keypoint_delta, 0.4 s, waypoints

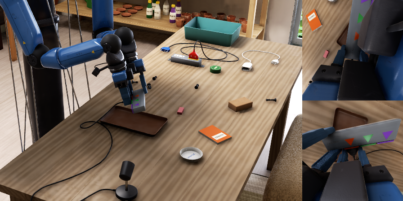R -70 855 1612, 27 96 -9, 2 -10 -99, 34. L -29 848 1659, 28 86 -44, -96 28 -5, 43. Base. Camera 970, 1 47 88, 100 -2 0

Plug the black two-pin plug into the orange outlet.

R501499499503498490503500511 L498501500508496501489503499 B500500500
